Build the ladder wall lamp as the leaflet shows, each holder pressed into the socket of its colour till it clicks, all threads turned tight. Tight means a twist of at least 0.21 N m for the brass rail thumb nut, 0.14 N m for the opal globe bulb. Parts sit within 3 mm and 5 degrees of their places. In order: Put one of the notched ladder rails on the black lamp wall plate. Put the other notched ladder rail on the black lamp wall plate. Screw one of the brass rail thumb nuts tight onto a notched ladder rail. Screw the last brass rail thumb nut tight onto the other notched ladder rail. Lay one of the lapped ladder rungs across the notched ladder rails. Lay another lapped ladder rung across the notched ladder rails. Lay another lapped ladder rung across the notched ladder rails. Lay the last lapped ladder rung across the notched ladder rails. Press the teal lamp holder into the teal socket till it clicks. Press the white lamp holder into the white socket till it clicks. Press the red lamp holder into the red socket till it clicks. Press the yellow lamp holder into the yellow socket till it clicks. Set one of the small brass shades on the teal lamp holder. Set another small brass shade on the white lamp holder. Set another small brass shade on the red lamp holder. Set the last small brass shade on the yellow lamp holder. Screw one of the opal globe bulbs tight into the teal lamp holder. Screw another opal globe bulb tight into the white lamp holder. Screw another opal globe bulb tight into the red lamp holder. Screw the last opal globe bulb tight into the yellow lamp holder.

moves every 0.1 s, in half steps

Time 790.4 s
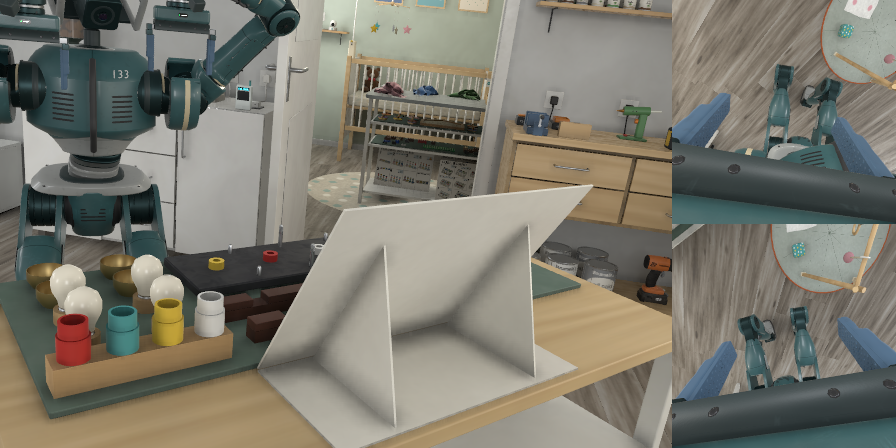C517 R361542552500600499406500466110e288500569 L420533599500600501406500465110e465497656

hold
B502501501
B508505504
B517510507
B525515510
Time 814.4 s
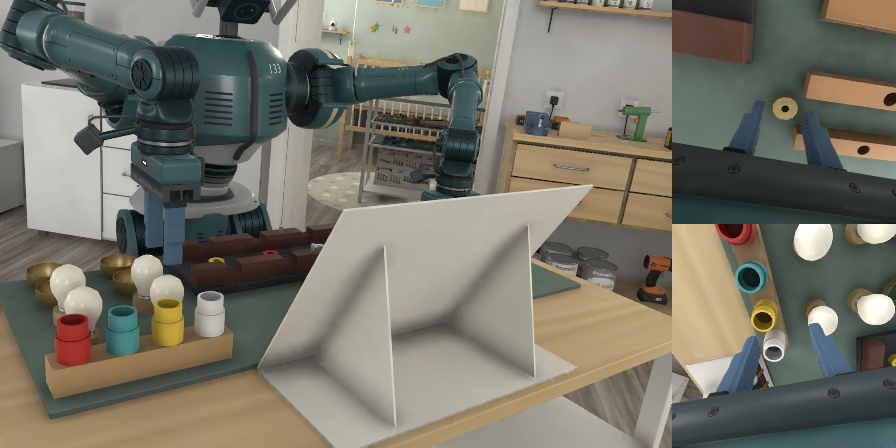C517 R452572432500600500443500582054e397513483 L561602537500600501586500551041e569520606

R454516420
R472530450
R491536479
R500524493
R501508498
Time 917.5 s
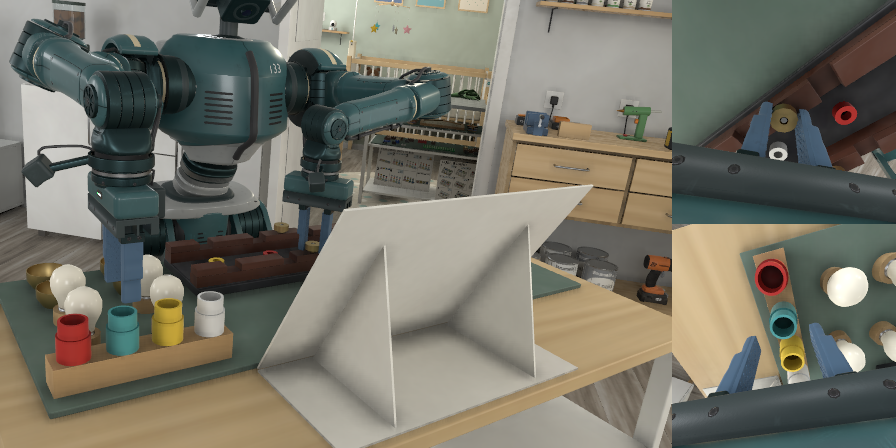C517 R446579420500600499443501582054e401519481 L499595513500600500404500527026e549528568

hold
hold
L500500500500500500510
hold
hold
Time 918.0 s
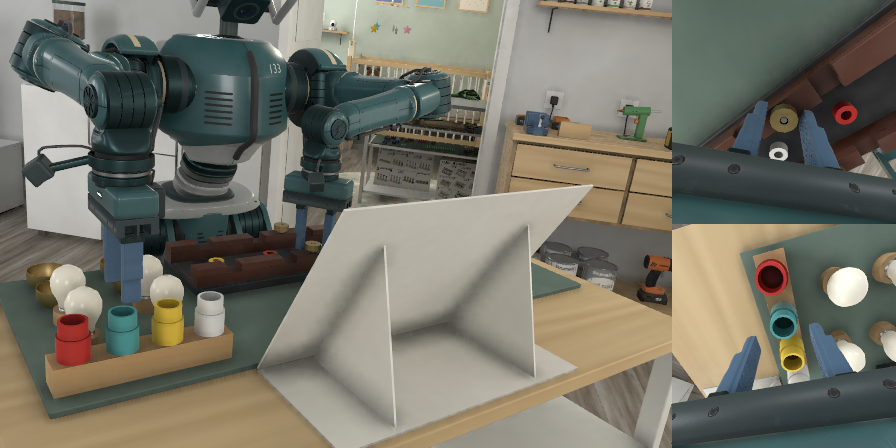C517 R446579420500600499443501582054e401519481 L499595513500600500404500528036e549528568

hold
L500500500500492500500
L500500500500456500500e497492498
L500500500500418500500
L500500500500400500500
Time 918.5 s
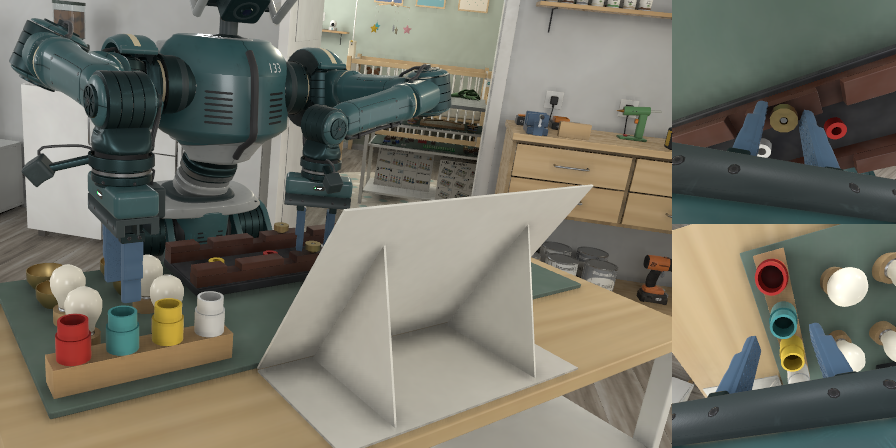C517 R446579420500600499443501582054e401519481 L499595513500600500401500486036e548526568

L500500500500402500479
L500500500500440500500
L499500502500478500500
hold
L500500500502502501500
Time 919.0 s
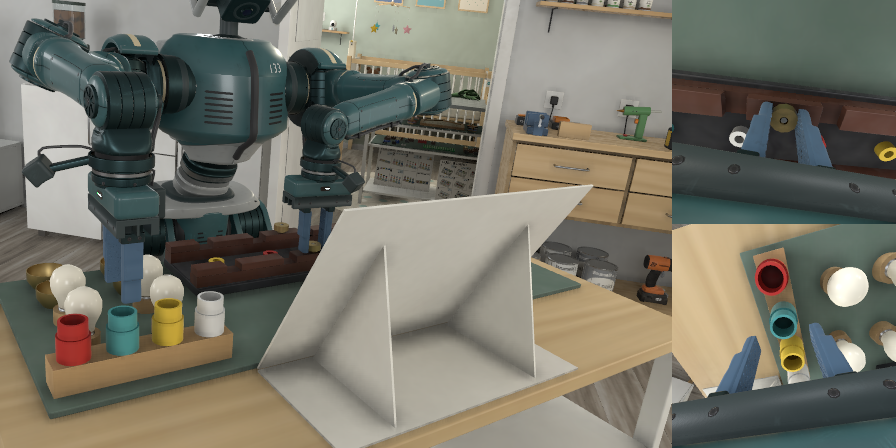C517 R446579420500600499443500582054e401519481 L499595513500600500412500452026e548526568

L500500500502516501500
L500500500500532500500
L500500500500540500500
L499500502500540500500e498498499
L500500500500526500500
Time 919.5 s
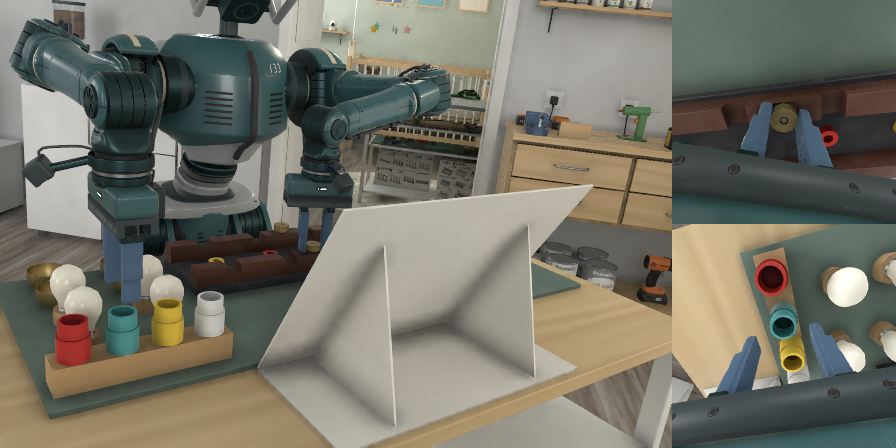C517 R446579420500600499443501582054e401519481 L499595513500600501403500477027e548526568

L500500500
hold
hold
L500500500499520502500
L500500500499538502500
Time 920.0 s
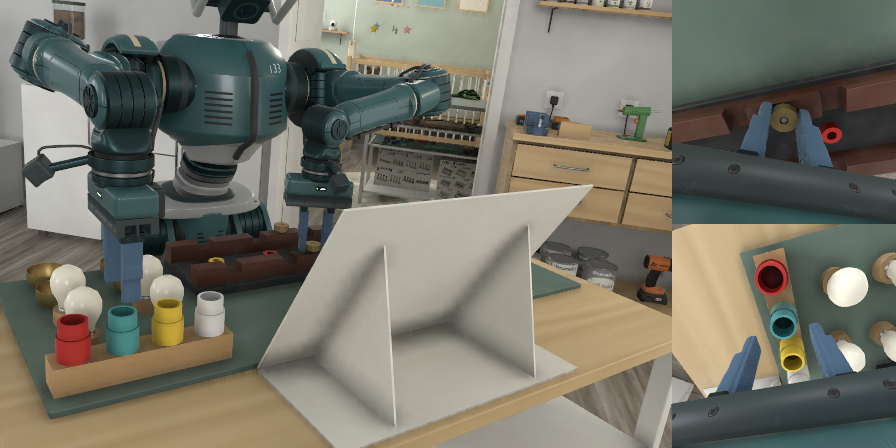C517 R446579420500600499443501582054e401519481 L499595513499600501401499488027e548526568

L500500500500544500500
L500500500500544500500
L500500500500544500500
L500500500500540500500
L500500500500526500500
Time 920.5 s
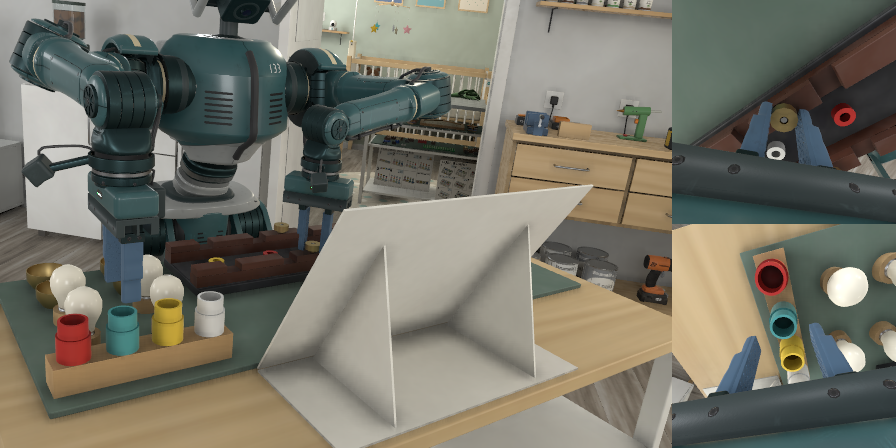C517 R446579420500600499443501582054e401519481 L499595513500600501403499526027e548527568

hold
hold
L500500500500516500500
L500500500500534500500
L500500500500540500500
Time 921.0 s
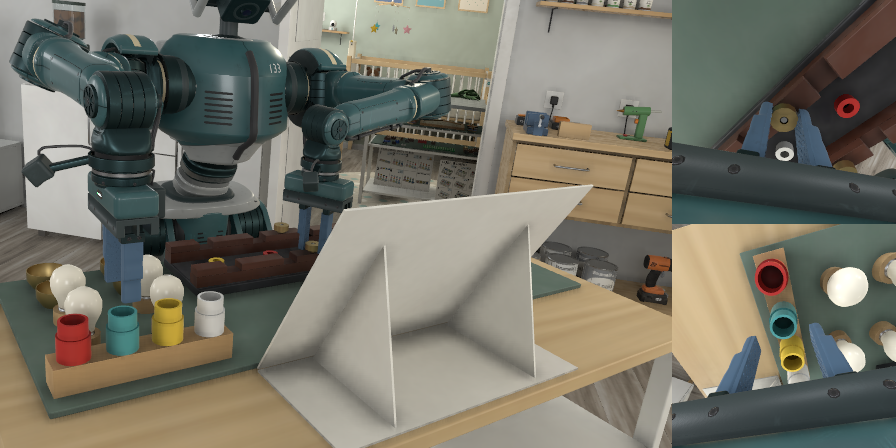C517 R446579420500600499443501582054e401519481 L499595513500600501409499542026e548528568

L500500500500538500500
L500500500500526500500
hold
hold
L500500500500502500510
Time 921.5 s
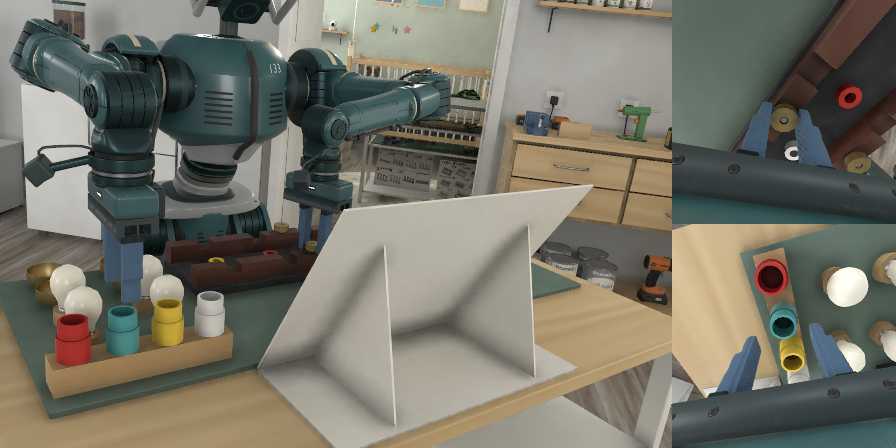C517 R446579420500600499443501582054e401519481 L499595513500600501416499554026e548528568

hold
hold
hold
L500500500500492500500
L500500500500456500500e500488503
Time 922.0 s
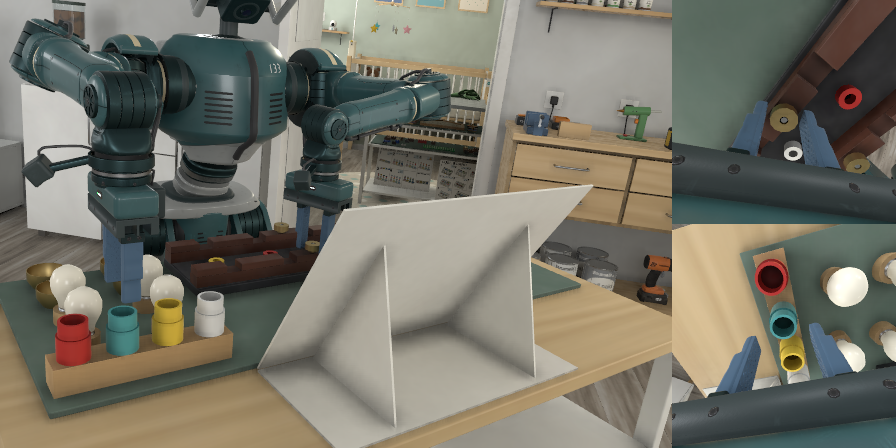C517 R446579420500600499443501582054e401519481 L499595513500600501413499549036e548528568

L500500500500418500500
L500500500500400500500
L500500500500396500500
L500500500500396500500
L500500500500394500500
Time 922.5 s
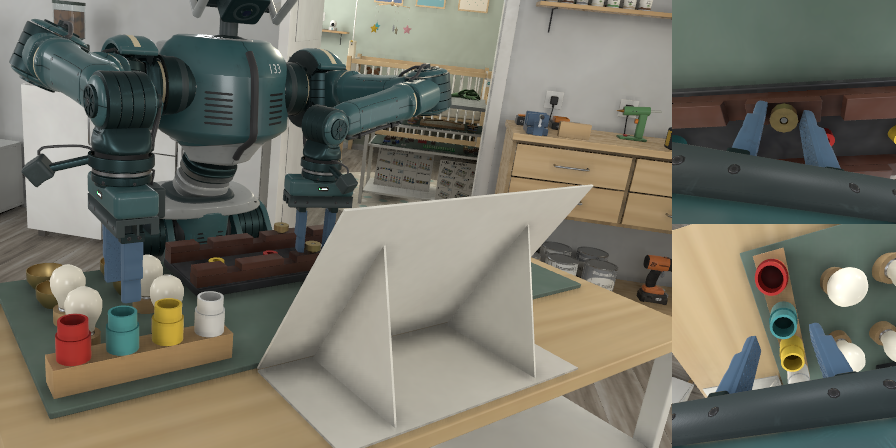C517 R446579420500600499443501582054e401520481 L499595513500600501409500459036e548526568

L500500500500394500500
L500500500500404500478e497486500
L500500500500438500500
hold
hold
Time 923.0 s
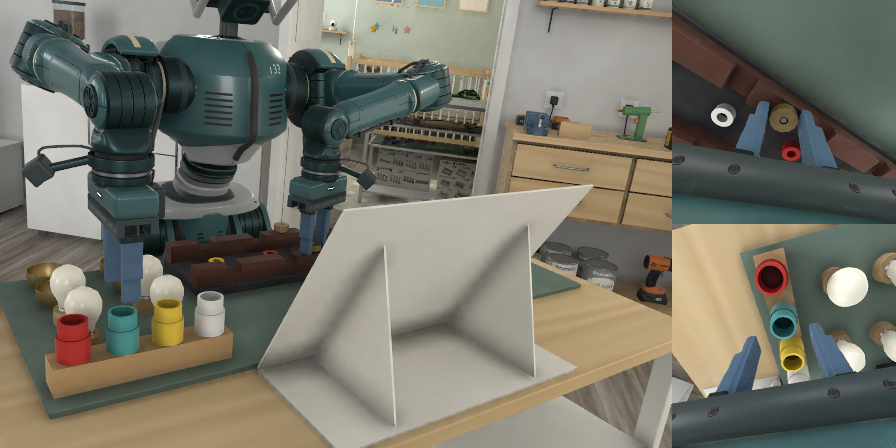C517 R446579420500600499443501582054e401520481 L499595513500600500445500416028e548524568

L500500500500500500500
hold
L500500500500502500500
L500500500500518500500
L500500500500536500500
L500500500500544500500
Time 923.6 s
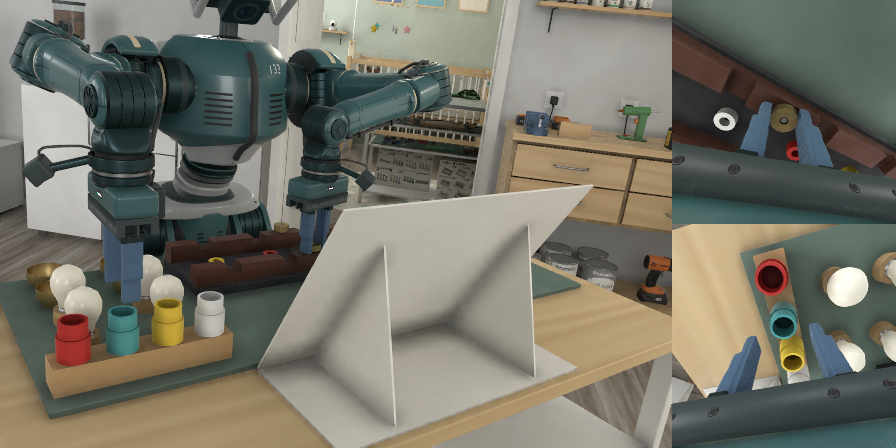C517 R446579420500600499443501582054e401520481 L499595513500600500436500423027e548524568

L500500500500544500500
L500500500500544500500
L500500500500540500500
L500500500500526500500
hold
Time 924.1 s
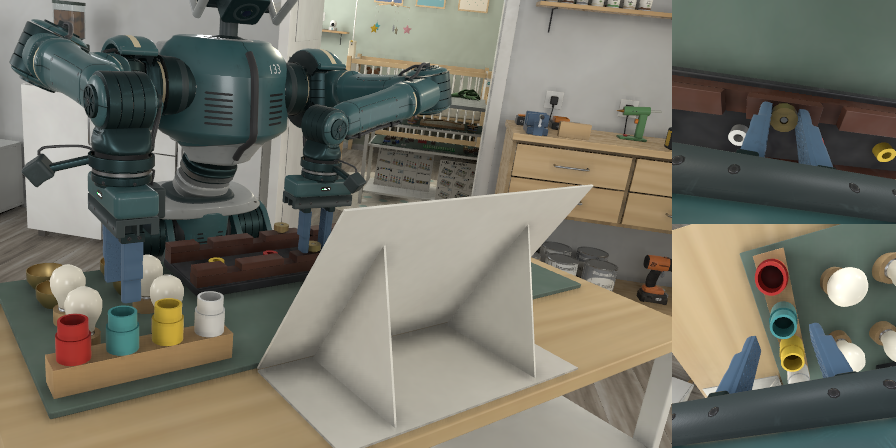C517 R446579420500600499443501582054e401520481 L499595513500600501413500450026e548526568

hold
L500500500500518500500
L500500500500536500500
L500500500500540500500
L500500500500542500500
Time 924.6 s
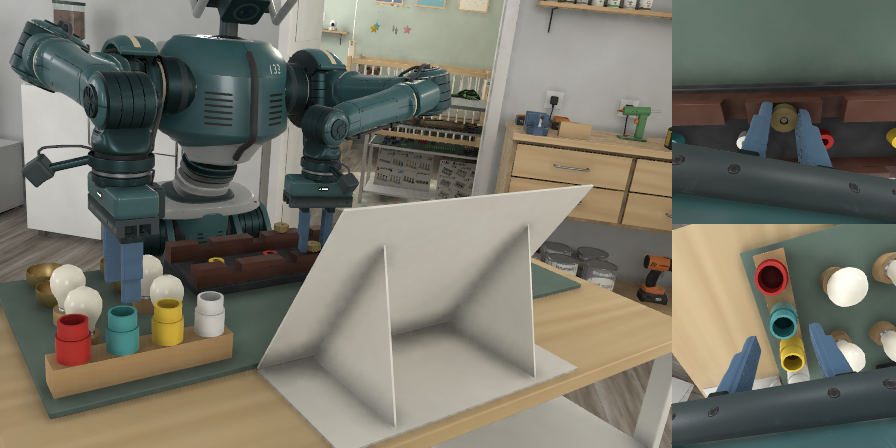C517 R446579420500600499443501582054e401520481 L499595513500600501405500469026e548526568

L500500500500546500500
L500500500500544500500
L500500500500526500500
hold
hold
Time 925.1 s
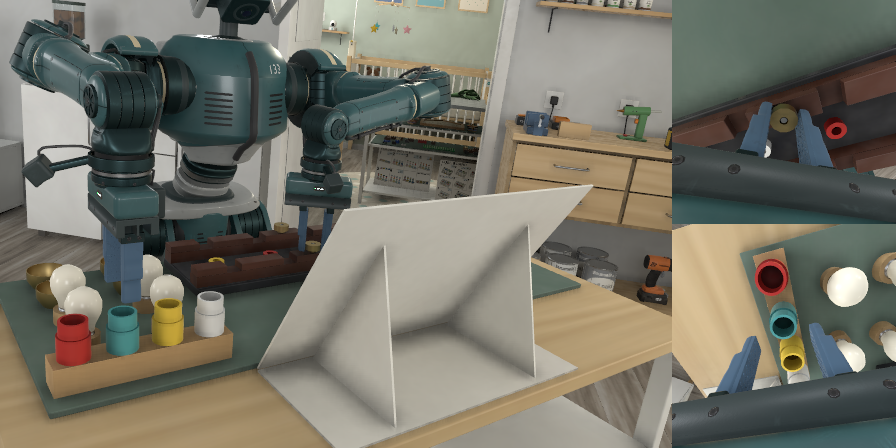C517 R446579420500600499443501582054e401520481 L499595513500600501400500496027e548527568

L500500500500502500513
hold
hold
hold
L500496500
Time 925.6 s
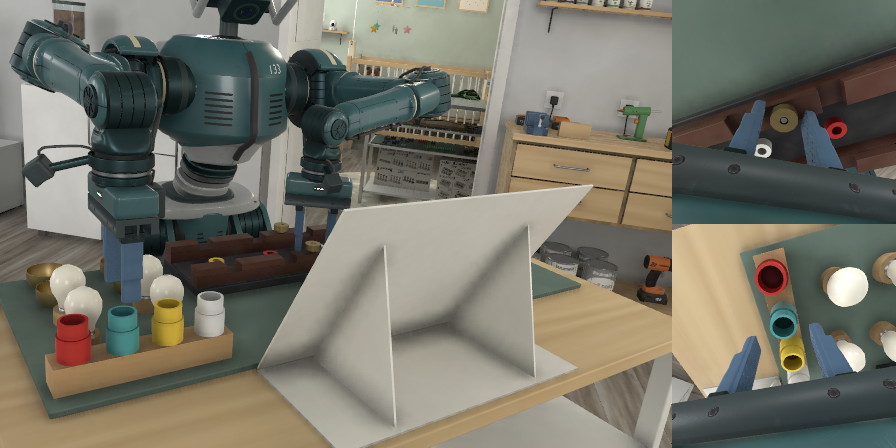C517 R446579420500600499443501582054e401520481 L499595513500600501400500497040e548527568

L500474503
L507450507500494500500e505468511
L527436524500474500500e523458533
L550436543500454500500e539460555
L570460560500440500500e551472573
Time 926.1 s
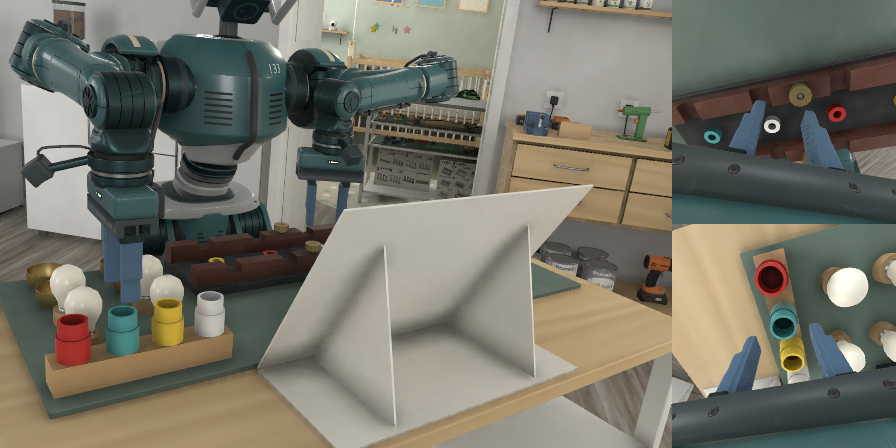C517 R445579420500600499443500582054e401520481 L505583518500600500402500478040e553519575

L580484567500430500503
L584502572500424500500
L582508571502424501500
L584510572502424501500
L584512572500426500500e531504601
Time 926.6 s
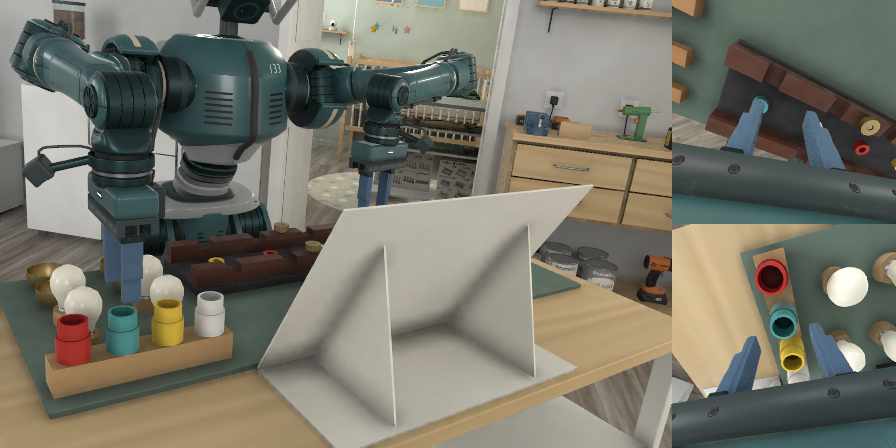C517 R446579420500600499443500582054e401519481 L527582537499600500439500421043e567519600

L584512572501424498500
L584510572501424498500
L584512572500426500500
L584512572500426500500
L582514571502426501500
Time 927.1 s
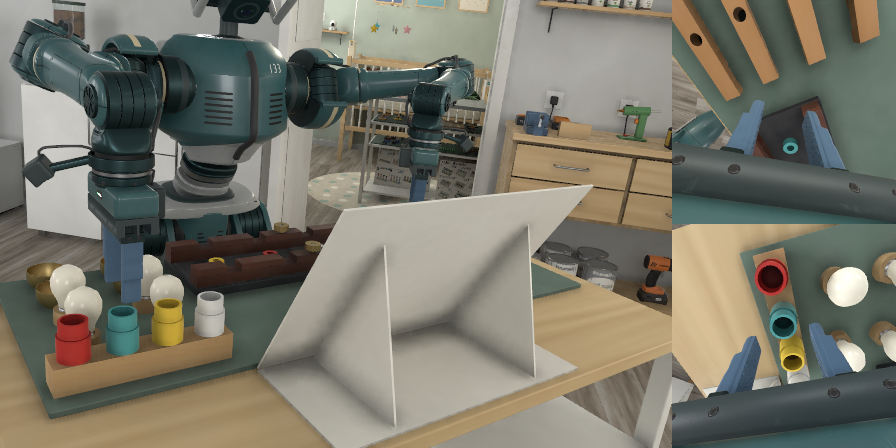C517 R446579420500600499443501582054e401519481 L550585557500600499505499400043e571523629

L583522569503426500500
L575538563503434500500
L562550551501446498500
L537552531501466498500e493514530
L513546512e499506509
